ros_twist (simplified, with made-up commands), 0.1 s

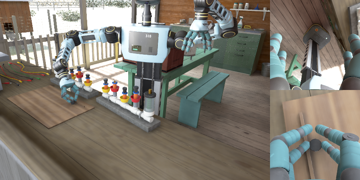R 489 -307 924, 36 55 -76, 84 -55 -1, 4, tips 19 -12 128, 19 8 127, -19 19 130, -19 -17 130. L 349 339 1254, 0 0 -100, 64 -77 0, 112, tips 19 66 131, 19 -66 131, -19 -66 131, -19 66 131. Base. Camera 1413 355 1465, -88 -27 -40, -31 95 3

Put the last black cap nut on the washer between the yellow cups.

right_twist: {linear: {x: -0.005, y: 0.001, z: 0.056}, angular: {x: 0.00, y: 0.00, z: 0.00}}
right_gripper: {position: 0.000}
right_thumb: {thumb_x: 0.000, thumb_y: 0.000, thumb_z: 0.000}
right_index: {index_x: 0.000, index_y: 0.000, index_z: 0.000}
right_middle: {middle_x: 0.000, middle_y: 0.000, middle_z: 0.000}
right_ring: {ring_x: 0.000, ring_y: 0.000, ring_z: 0.000}
left_twist: {linear: {x: 0.000, y: 0.000, z: 0.000}, angular: {x: 0.00, y: 0.00, z: 0.00}}
left_gripper: {position: 0.112}
left_thumb: {thumb_x: 0.000, thumb_y: 0.000, thumb_z: 0.000}
left_index: {index_x: 0.000, index_y: 0.000, index_z: 0.000}
left_middle: {middle_x: 0.000, middle_y: 0.000, middle_z: 0.000}
left_ring: {ring_x: 0.000, ring_y: 0.000, ring_z: 0.000}
cmd_vel: {linear: {x: 0.000, y: 0.000}, angular: {z: 0.00}}
